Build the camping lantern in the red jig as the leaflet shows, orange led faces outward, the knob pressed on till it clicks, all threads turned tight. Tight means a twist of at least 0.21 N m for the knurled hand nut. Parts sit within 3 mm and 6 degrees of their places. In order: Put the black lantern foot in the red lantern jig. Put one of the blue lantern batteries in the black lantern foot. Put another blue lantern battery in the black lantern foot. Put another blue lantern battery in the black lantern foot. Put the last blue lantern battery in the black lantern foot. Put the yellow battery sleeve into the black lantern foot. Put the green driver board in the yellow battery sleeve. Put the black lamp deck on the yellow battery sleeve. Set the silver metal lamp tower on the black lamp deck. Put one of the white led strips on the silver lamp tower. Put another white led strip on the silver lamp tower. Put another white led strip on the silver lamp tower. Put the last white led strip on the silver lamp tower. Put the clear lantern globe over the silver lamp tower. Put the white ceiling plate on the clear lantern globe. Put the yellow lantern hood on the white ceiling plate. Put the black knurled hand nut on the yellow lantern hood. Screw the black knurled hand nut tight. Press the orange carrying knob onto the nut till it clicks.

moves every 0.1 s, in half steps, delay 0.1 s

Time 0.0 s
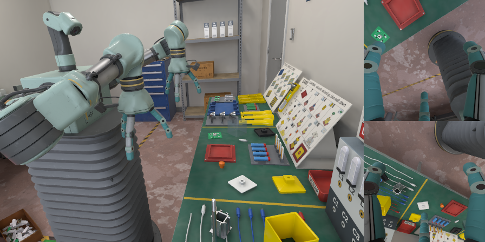C522 R465571391500600500518500598142t500418647i571541647m429541647e430535335 L493562478500600500482500402142t500582647i571459647m429459647e482515546

R498498502 L498498502
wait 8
L498494504
L495480513500496500500
L493464529500490500500
L485454561500484500500
L480454592500480500500
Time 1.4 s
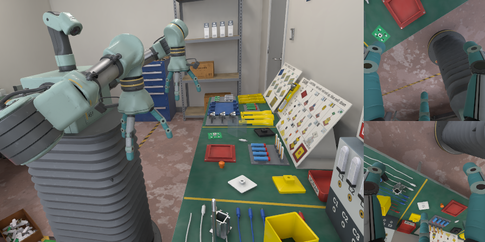C522 R465571391500600500518500598142t500418647i571541647m429541647e430535335 L493559480500600500484500401142t500582647i571459647m429459647e481514548

L475460622500478500500
L471468638500476500500
L470478646500478500500
L470484648500478500500
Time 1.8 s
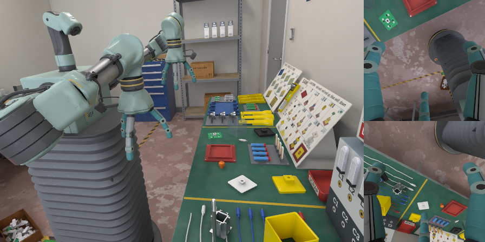C522 R465571391500600500518500598142t500418647i571541647m429541647e430535335 L490553497500600500496500400142t500582647i571459647m429459647e472512563

L470488646500478500500
L468492645500478500500
L468496645502478500500
L468500645502480500500
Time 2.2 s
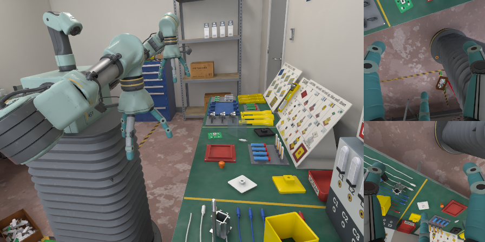C522 R465571391500600500518500598142t500418647i571541647m429541647e430535335 L485551521500600499509499400142t500582647i571459647m429459647e457515582

L470504646502478500500
L471510644502478500500
L472518632502476500500
L476526614502478500500
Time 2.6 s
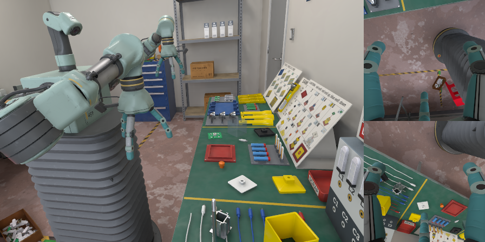C522 R465571391500600500518500598142t500418647i571541647m429541647e430535335 L480552546500600499521499402142t500582647i571459647m429459647e440522596

L481530582502482500500
L488530553502486500500
L493520525
hold
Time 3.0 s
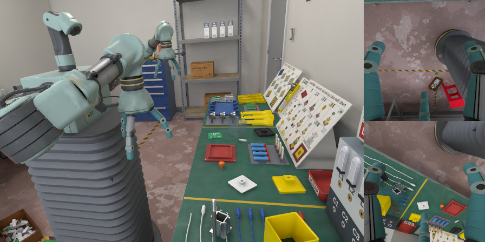C522 R465571391500600500518500598142t500418647i571541647m429541647e430535335 L477556561500600499531499405142t500582647i571459647m429459647e430531603

hold
hold
hold
hold
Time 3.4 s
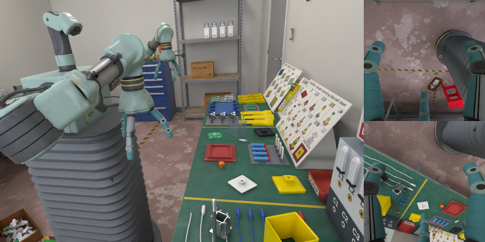C522 R465571391500600500518500598142t500418647i571541647m429541647e430535335 L476558563500600500534500406142t500582647i571459647m429459647e429532604

L496496500
L494494499
hold
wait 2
R498496500t500502500i498499500m502499500
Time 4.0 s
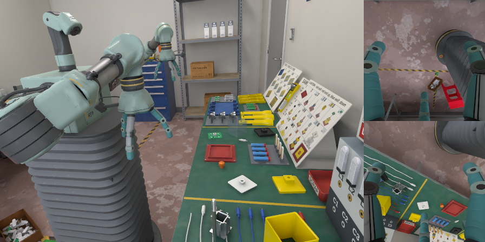C522 R465571391500600500518500598142t500418647i571541647m429541647e430535335 L476558563500600500533500406142t500582647i571459647m429459647e429532604

R498494500t500511500i491495500m509495500
Rt500512500i490494500m510494500
Rt500510500i491495500m509495500
Rt500507499i491495499m509495499
Rt500506500i491495500m509495500
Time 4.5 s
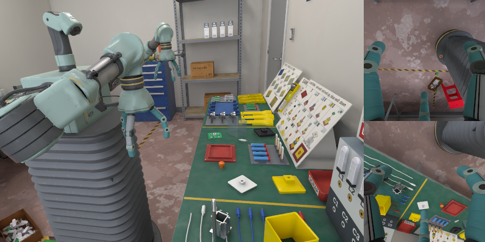C522 R465571391500600500518500598124t500430647i561535647m439535647e430535335 L476558563500600500534500406142t500582647i571459647m429459647e429532604

Rt500505500i491495500m509495500
Rt500506500i490494500m510494500
Rt500507500i490494500m510494500
R496498498t500508500i490494500m510494500
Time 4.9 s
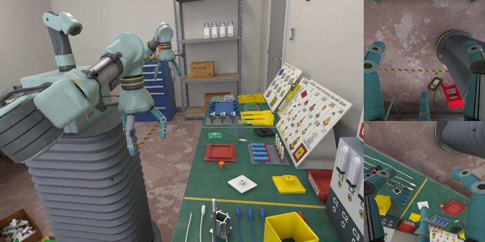C522 R465571391500600500518500598106t500436647i552530647m448530647e430535335 L476558563500600500534500406142t500582647i571459647m429459647e429532604

R494496497t500508500i490494500m510494500
Rt500508500i490494500m510494500
Rt500508500i490494500m510494500
Rt500508500i489494500m511494500
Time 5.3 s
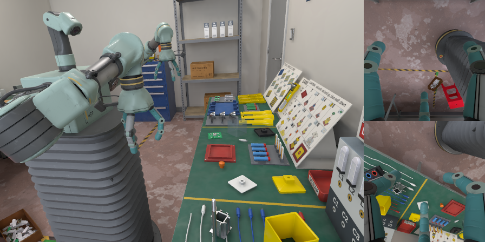C522 R465570391500600500518500598079t500447647i538522647m462522647e430535335 L476558563500600500534500406142t500582647i571459647m429459647e429532604

Rt500511500i489494500m511494500
Rt500512500i489494500m511494500
Rt500512500i489494500m511494500
Rt500512500i490494500m510494500
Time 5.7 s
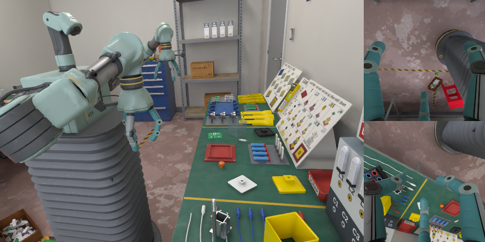C522 R465570391500600500518500598052t500459647i526515647m474515647e430535335 L476558563500600500534500406142t500582647i571459647m429459647e429532604

Rt500513500i495497500m505497500 B503501500
Rt500513500i496498500m504498500 B512505500
Rt500505499i496498498m504498498 B525511500
Rt500509496i486492493m514492493 B537516500
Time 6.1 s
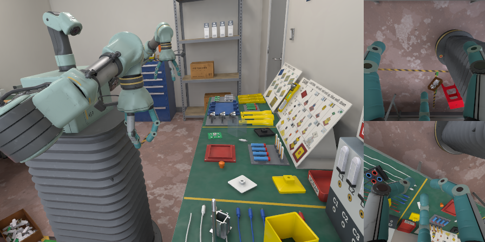C522 R465570391500600500518500598029t500474647i518510647m482510647e432535335 L477557563501600500534500406142t500582647i571459647m429459647e431532604

Rt500503499i498499499m501499499 B544519501
Rt500510497i491494495m509494495 B545520501
Rt500514494i486491491m514491491 B539517500
Rt500498501i505503502m496503502 B527511500
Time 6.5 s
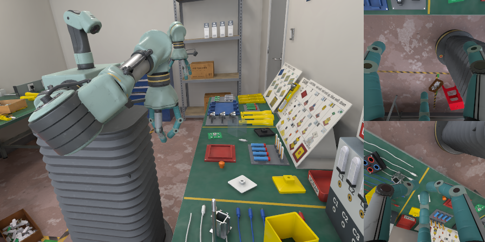C522 R485571396499600500518500598013t500481645i511506644m489506644e449535339 L496558568500600500534500406142t500582647i571459647m429459647e448532608

Rt500494504i510506505m490506505 B512505500
hold
hold
hold
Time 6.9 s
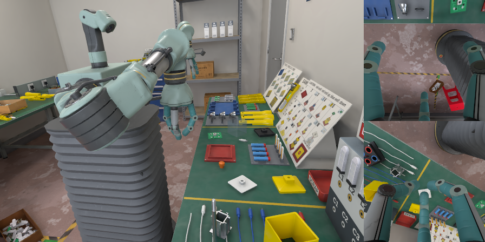C522 R492570397500600500518500598019t500481646i514508645m486508646e456535340 L502558569500600500534500406142t500582647i571459647m429459647e455532610

hold
hold
hold
hold
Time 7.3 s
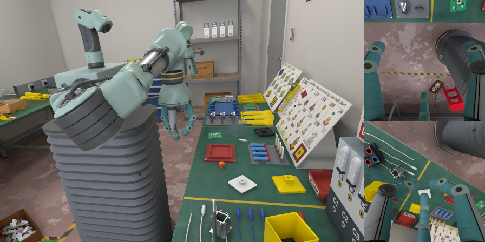C522 R492570397500600500518500598022t500480647i516509646m484509646e456535341 L502558569500600500534500406142t500582647i571459647m429459647e455532610

hold
hold
hold
hold
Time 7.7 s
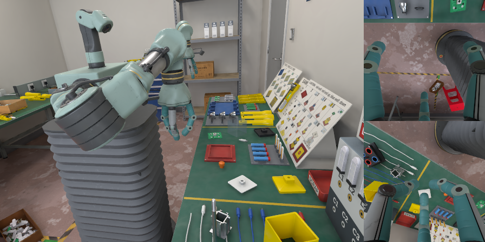C522 R491570397500600500518500598022t500480647i516509646m484509646e456535341 L502558569500600500534500406142t500582647i571459647m429459647e455532610

R501480488500496500500
R505462470500492500500
R513448435500486500500
R522448404500482500500
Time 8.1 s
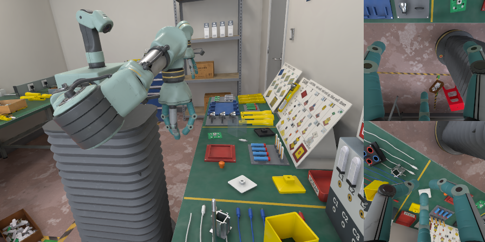C522 R492568396500600500516500599022t500480647i516509646m484509646e455533341 L502558569500600500534500406142t500582647i571459647m429459647e455532610

R531458375500480500500
R537468359500480500500
R540480349500480498500
R540486347500478498500
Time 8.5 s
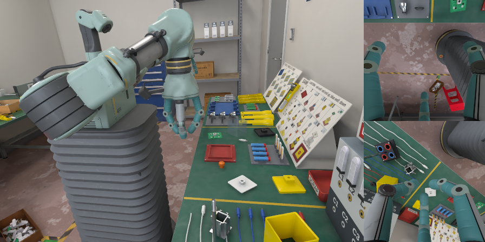C522 R497561378499600500506500600022t500480647i516509646m484509646e446527337 L502558569500600500534500406142t500582647i571459647m429459647e455532610

R538496347498478498500
R538504349498478500500
R535516359496478500500
R531528377498478500500
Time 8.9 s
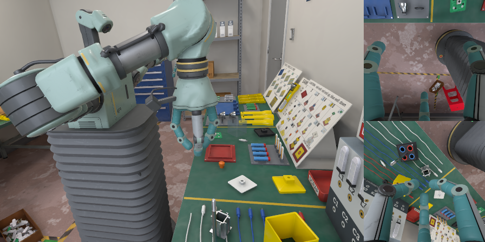C522 R504560353500600501494499600022t500480647i516509646m484509646e440524335 L502558569500600500534500406142t500582647i571459647m429459647e455532610

R521536414498482498500
R513540451498488498500
R504530480
R501514494
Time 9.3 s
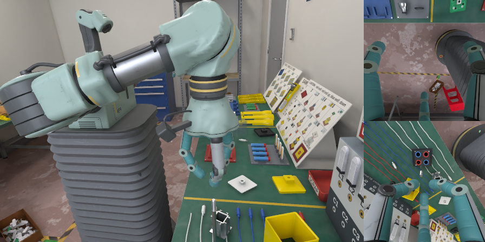C522 R509565336500600501483499599022t500480647i516509646m484509646e441525335 L502558569500600500534500406142t500582647i571459647m429459647e455532610

hold
hold
hold
hold
hold
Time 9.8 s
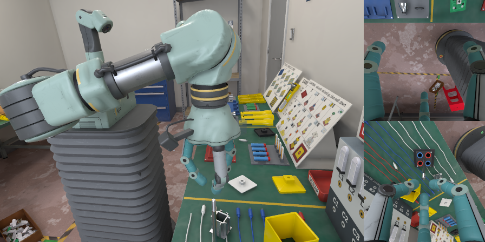C522 R509567335500600500482500598022t500480647i516509646m484509646e441527334 L502558569500600500534500406142t500582647i571459647m429459647e455532610

R500498502
hold
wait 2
R496514500
R496534498
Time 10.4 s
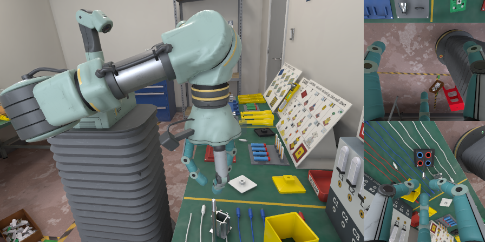C522 R509567335500600500482500598022t500480647i516509646m484509646e441527335 L502558569500600500534500406142t500582647i571459647m429459647e455532610

R494552497
R496558498500498500500
R496552498
R498540500
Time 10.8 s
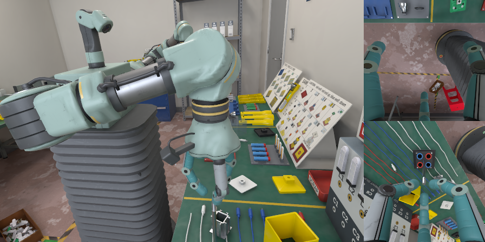C522 R509575335500600500482500598022t500480647i516509646m484509646e440531333 L502558569500600500534500406142t500582647i571459647m429459647e455532610

R498524500500500500500
hold
hold
Rt500505500i497499501m503499501
